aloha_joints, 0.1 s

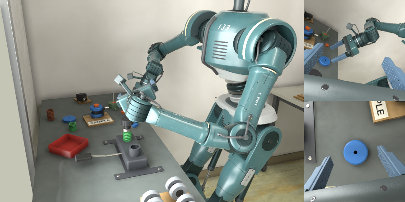R joints 40 55 -71 131 -151 78 66, 391 -179 74, 47 6 -88, 14 -99 0, 84. L joints 32 24 -22 88 -63 85 -45, 441 51 252, -24 -97 -7, -89 19 42, 110. Torso joints 417. Base. Camera 689 952 574, -30 -88 -36, -95 32 1
[0.566, 0.410, -0.392, 1.540, -1.097, 1.482, -0.782, 1.00, 0.699, 0.953, -1.233, 2.285, -2.643, 1.366, 1.153, 0.76, 0.417, 0.000, 0.000, 0.000]

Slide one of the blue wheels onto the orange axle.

[0.567, 0.410, -0.392, 1.539, -1.097, 1.482, -0.782, 1.00, 0.661, 0.935, -1.252, 2.222, -2.698, 1.299, 1.147, 0.69, 0.417, 0.000, 0.000, 0.000]
